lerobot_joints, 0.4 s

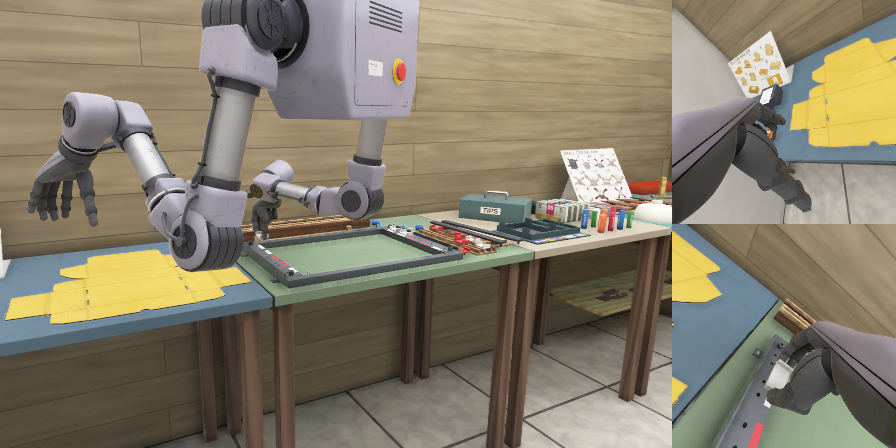R joints 2 -1 94 -22 -63 34, 496 -318 88, 3 -2 -100, 86 -50 4, 39, tips 17 19 124, 23 74 125, 5 73 125, -12 43 56, -28 40 51. L joints 1 11 133 9 -96 8, 430 300 255, 0 0 -100, -100 0 0, 96, tips 15 12 123, 26 -105 124, 5 -106 125, -16 -106 122, -40 -102 103. Torso joints 731. Base. Camera -521 830 462, 53 -82 -22, -84 -54 0
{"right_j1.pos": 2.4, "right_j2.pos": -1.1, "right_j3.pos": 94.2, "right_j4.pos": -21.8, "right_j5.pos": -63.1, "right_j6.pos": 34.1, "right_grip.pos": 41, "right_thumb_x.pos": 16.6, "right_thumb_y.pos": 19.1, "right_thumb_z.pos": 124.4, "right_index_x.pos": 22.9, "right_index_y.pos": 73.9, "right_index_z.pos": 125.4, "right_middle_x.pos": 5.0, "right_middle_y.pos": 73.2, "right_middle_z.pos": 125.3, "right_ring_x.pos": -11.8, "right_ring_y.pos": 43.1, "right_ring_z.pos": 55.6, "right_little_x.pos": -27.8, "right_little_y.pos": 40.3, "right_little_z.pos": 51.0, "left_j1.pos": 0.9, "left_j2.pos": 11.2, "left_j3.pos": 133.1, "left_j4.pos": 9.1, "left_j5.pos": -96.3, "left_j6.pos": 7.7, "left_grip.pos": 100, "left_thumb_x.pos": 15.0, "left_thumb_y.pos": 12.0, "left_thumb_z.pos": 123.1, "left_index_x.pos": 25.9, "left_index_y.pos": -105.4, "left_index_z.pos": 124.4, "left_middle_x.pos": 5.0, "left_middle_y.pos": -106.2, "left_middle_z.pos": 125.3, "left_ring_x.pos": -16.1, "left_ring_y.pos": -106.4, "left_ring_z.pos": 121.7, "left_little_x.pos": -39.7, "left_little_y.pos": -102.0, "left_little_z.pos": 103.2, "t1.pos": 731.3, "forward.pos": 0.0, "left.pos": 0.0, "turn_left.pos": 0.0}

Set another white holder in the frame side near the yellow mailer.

{"right_j1.pos": 2.2, "right_j2.pos": -0.5, "right_j3.pos": 92.7, "right_j4.pos": -20.2, "right_j5.pos": -61.3, "right_j6.pos": 33.1, "right_grip.pos": 26, "right_thumb_x.pos": 21.1, "right_thumb_y.pos": 63.2, "right_thumb_z.pos": 106.3, "right_index_x.pos": 20.9, "right_index_y.pos": 50.1, "right_index_z.pos": 118.4, "right_middle_x.pos": 5.0, "right_middle_y.pos": 50.7, "right_middle_z.pos": 117.0, "right_ring_x.pos": -11.6, "right_ring_y.pos": 42.7, "right_ring_z.pos": 56.0, "right_little_x.pos": -27.6, "right_little_y.pos": 40.4, "right_little_z.pos": 51.0, "left_j1.pos": 0.9, "left_j2.pos": 11.2, "left_j3.pos": 133.1, "left_j4.pos": 9.1, "left_j5.pos": -96.3, "left_j6.pos": 7.7, "left_grip.pos": 100, "left_thumb_x.pos": 15.0, "left_thumb_y.pos": 11.9, "left_thumb_z.pos": 123.1, "left_index_x.pos": 25.9, "left_index_y.pos": -105.4, "left_index_z.pos": 124.4, "left_middle_x.pos": 5.0, "left_middle_y.pos": -106.2, "left_middle_z.pos": 125.3, "left_ring_x.pos": -16.1, "left_ring_y.pos": -106.4, "left_ring_z.pos": 121.7, "left_little_x.pos": -39.7, "left_little_y.pos": -102.0, "left_little_z.pos": 103.2, "t1.pos": 731.3, "forward.pos": 0.1, "left.pos": -0.3, "turn_left.pos": 0.0}
